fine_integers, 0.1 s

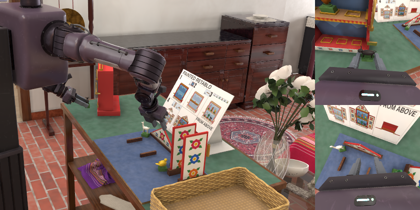R 463 -265 134, 52 10 -85, 20 -98 0, 40. L 440 262 72, 71 -50 -50, -58 -82 0, 40. Base. Camera -583 -1343 825, 64 67 -37, 73 -68 4
46288,-26540,13359,-29563,-2957,-8419,3993,43954,26245,7155,23721,-7558,13660,4042,0,0,0

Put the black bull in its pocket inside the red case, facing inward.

46297,-26548,13354,-29556,-2950,-8418,3993,46756,28903,7371,23763,-7559,13652,3077,-17,7,0
